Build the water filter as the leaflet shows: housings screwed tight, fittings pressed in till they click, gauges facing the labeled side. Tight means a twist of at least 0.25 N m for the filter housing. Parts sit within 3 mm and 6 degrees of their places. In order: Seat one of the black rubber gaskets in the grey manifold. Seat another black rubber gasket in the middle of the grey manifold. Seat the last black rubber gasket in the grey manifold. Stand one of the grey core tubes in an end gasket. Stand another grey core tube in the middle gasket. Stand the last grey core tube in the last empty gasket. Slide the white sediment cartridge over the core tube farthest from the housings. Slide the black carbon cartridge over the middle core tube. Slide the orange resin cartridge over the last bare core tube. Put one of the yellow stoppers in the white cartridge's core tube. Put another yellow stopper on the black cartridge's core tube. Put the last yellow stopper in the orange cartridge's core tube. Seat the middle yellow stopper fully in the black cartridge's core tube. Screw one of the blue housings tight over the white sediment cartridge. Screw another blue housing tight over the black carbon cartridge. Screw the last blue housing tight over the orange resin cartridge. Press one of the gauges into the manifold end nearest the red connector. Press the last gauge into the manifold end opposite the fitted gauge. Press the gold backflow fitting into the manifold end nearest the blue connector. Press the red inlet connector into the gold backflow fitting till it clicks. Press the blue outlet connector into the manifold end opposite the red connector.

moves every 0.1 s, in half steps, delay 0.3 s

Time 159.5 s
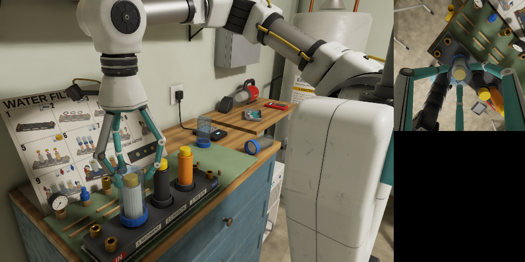C521 R471571362500600500551500586049t500470698i528514699m473516699e529489428

R503498494500660500500
R503498494500660500500i478493495
R503498494500658500500e520442459
R503498494500658500500
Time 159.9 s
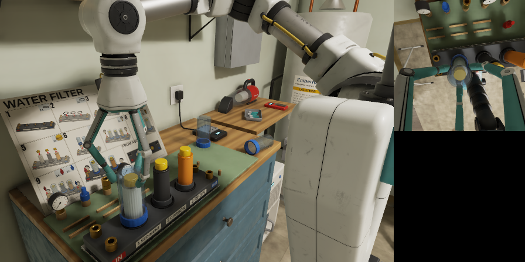C521 R471571362500600500599500516049t500470698i528514699m473516699e532481425

R503498494500658500500
R502498492500660500500
R502498492500660500500i480492495m518493496
R500498492500652500500e521446435
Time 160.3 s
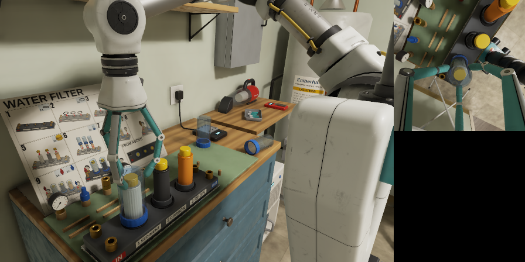C521 R471572363500600500575500434049t500470698i527514699m472515699e535472418

R499498494500610500500
R499498494500564500500
hold
hold
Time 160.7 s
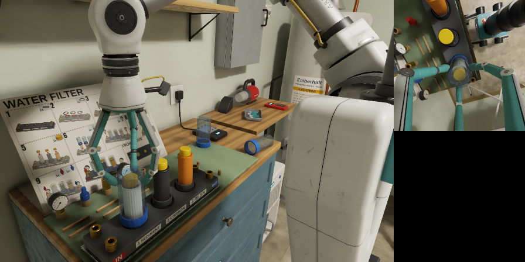C521 R471572362500600500498500400049t500470698i527514699m472515699e538463409

hold
hold
R499498494500494500500t500506499i490496498m509496498
R499498494500490500500t500501500i500500501m500500501
